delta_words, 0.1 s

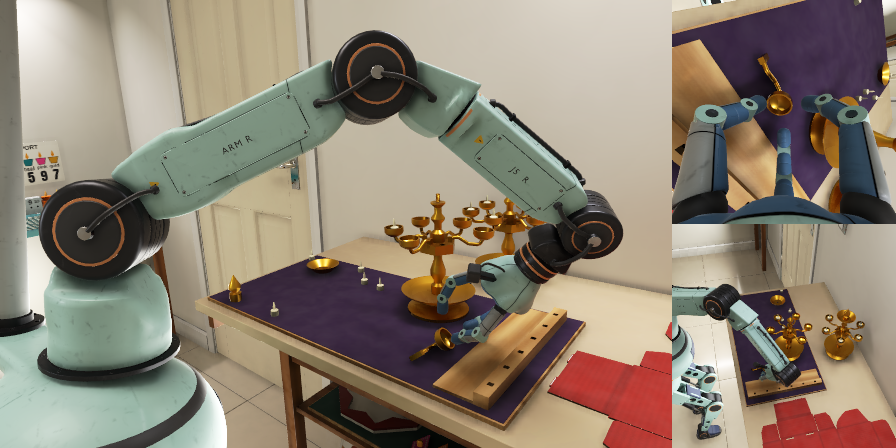R 181 356 684, -59 73 35, 20 -29 94, 46, tips 0 -31 146, 26 16 147, -27 15 147. Base. Camera 418, -1 25 97, 100 6 0

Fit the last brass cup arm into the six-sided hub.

R left 2 down 6 away 2 close 1t500500500i500500500m500500500 B500500500
